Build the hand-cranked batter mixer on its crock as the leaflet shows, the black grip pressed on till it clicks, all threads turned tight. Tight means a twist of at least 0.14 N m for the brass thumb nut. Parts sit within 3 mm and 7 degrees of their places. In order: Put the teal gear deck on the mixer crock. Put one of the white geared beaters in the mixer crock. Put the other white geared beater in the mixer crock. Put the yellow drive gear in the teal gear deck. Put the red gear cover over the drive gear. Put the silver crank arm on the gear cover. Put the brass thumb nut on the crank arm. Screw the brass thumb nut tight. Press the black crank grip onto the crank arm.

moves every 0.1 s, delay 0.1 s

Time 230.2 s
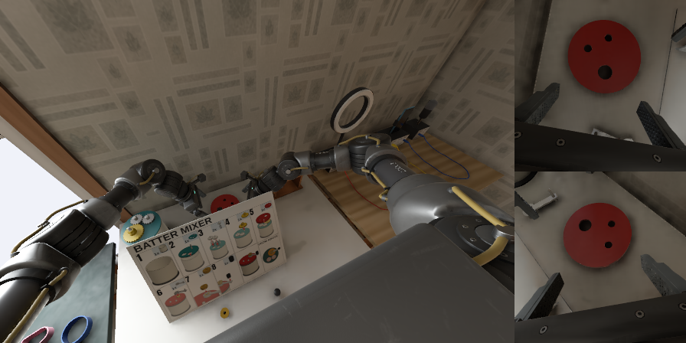C548 R483670357441581505509500600110e580586345 L448669352537591517541500409110e405592283

R484529502 L509531506
R484525502 L509527507500500500500
R488517501 L508518505
R493508500 L507508502
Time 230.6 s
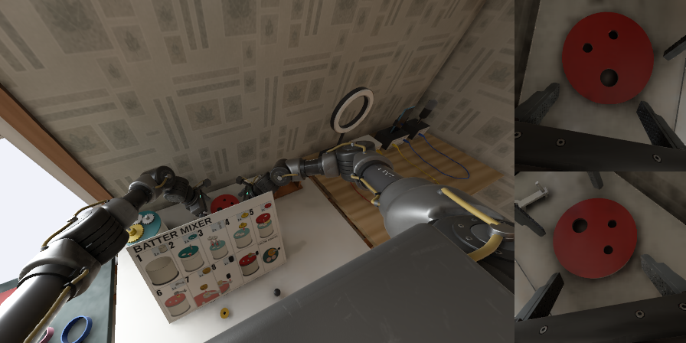C548 R477680358441581505509500600110e572593343 L451681354537591516541500409110e417594286

R495502499 L506502501
R494500498 L506501500
R493499498 L506500501
R493500499 L506500501
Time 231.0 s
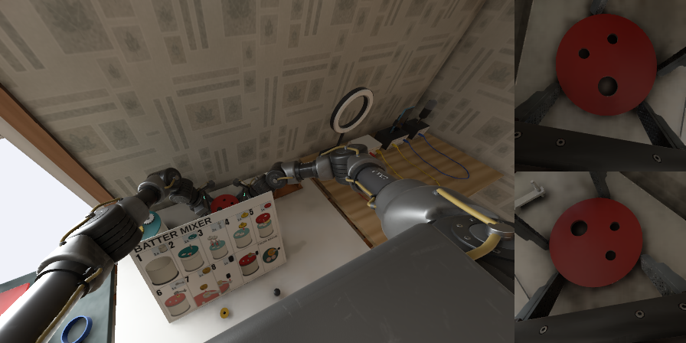C548 R474682358441581505509500600110e568595343 L453683355537591517541500409110e422594288

L507500501
hold
R494500498
hold
